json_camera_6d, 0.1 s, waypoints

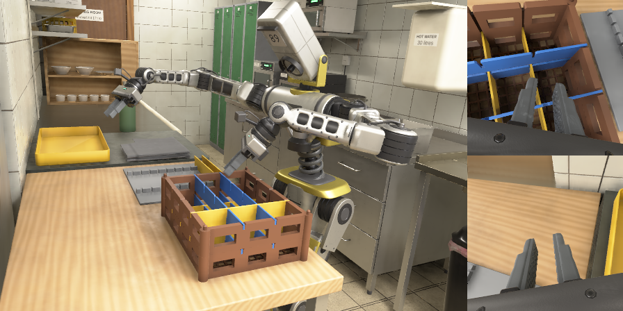R -451 -153 1402, -53 75 -39, -76 -22 61, 20. L -12 37 1068, -68 70 23, 1 -30 95, 20. Base. Camera 497, 6 -96 -28
{"right": {"position": [-0.451, -0.153, 1.402], "rotation": [-0.370, -0.620, -0.691, -0.760, -0.225, 0.609], "gripper": 0.020}, "left": {"position": [-0.012, 0.037, 1.068], "rotation": [-0.737, -0.646, -0.198, 0.007, -0.301, 0.954], "gripper": 0.020}, "base": [0.000, 0.000, 0.000]}

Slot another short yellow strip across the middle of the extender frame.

{"right": {"position": [-0.451, -0.152, 1.403], "rotation": [-0.371, -0.620, -0.691, -0.761, -0.225, 0.609], "gripper": 0.020}, "left": {"position": [-0.025, 0.024, 1.114], "rotation": [-0.718, -0.691, -0.085, 0.172, -0.295, 0.940], "gripper": 0.020}, "base": [0.000, 0.000, 0.000]}
